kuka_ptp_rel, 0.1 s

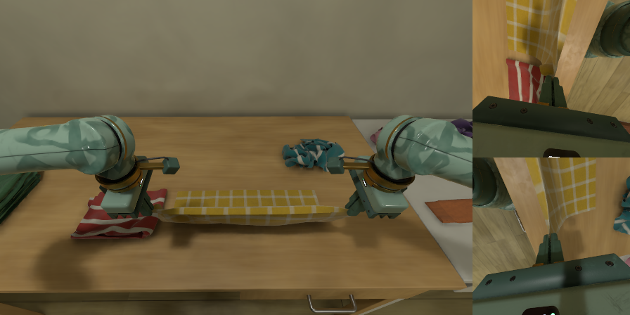R joints 67 62 -66 129 114 -116 12, 382 -260 1002, 8 0 -100, 100 -1 8, 2. L joints 92 52 -95 128 111 -102 18, 381 199 1002, 8 0 -100, -100 0 -8, 2. Torso joints 370. Base. Head 0 45. Camera 136 0 1409, 71 0 -71, 0 -100 0

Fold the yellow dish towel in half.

R: PTP_REL {A1 -1.22, A2 0.45, A3 -0.66, A4 0.81, A5 -0.60, A6 0.69, A7 0.19}
R: GRIP(2.3)
L: PTP_REL {A1 -1.16, A2 0.30, A3 -0.67, A4 1.05, A5 -0.91, A6 0.53, A7 0.63}
L: GRIP(2.3)
